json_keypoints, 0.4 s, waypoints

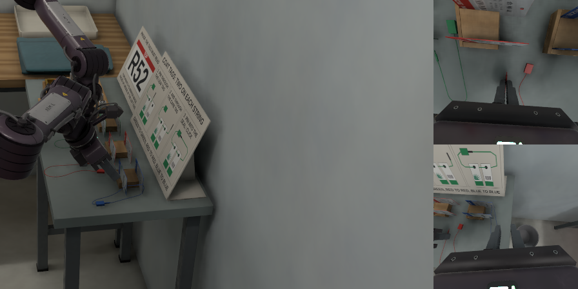R 496 -143 116, 56 10 -82, 18 -98 0, 21. L 462 80 12, 0 0 -100, 0 -100 0, 3. Base. Camera 196 -1566 1050, 31 81 -50, 95 -30 12
{"right": {"points": [428.0, -155.2, 214.7, 491.9, -122.7, 116.4, 499.4, -163.2, 116.4]}, "left": {"points": [462.4, 79.5, 132.1, 462.4, 68.0, 12.1, 462.4, 91.3, 12.1]}, "base": [0.0, 0.0, 0.000]}

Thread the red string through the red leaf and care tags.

{"right": {"points": [428.3, -155.3, 214.6, 492.3, -122.8, 116.2, 499.7, -163.3, 116.3]}, "left": {"points": [466.6, 77.8, 143.3, 466.5, 67.9, 23.3, 466.5, 88.1, 23.3]}}
